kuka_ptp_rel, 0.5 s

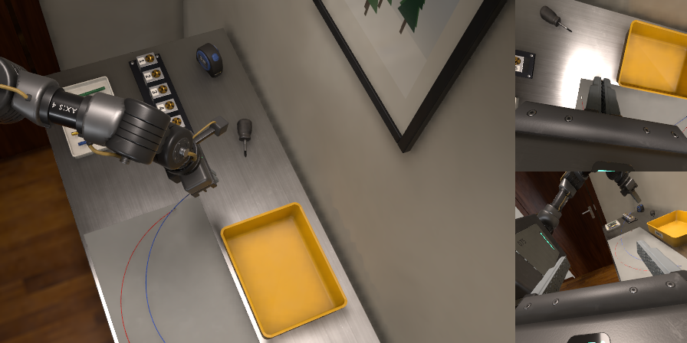R joints 23 40 44 140 -82 45 -77, 338 -261 246, 19 98 -7, 97 -20 -17, 110. L joints 119 27 -109 85 -71 7 -38, 668 226 188, 42 -5 -91, -13 -99 -1, 3. Torso joints 640. Camera 386 -230 1255, 31 35 -88, 86 -50 10

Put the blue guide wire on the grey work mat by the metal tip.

R: PTP_REL {A1 0.10, A2 0.07, A3 0.04, A4 -0.02, A5 0.05, A6 0.07, A7 0.14}
L: PTP_REL {A1 -8.79, A2 0.12, A3 -4.13, A4 -0.74, A5 2.58, A6 1.89, A7 -4.20}
L: GRIP(0.3)
SET_torso({t1 -0.8})
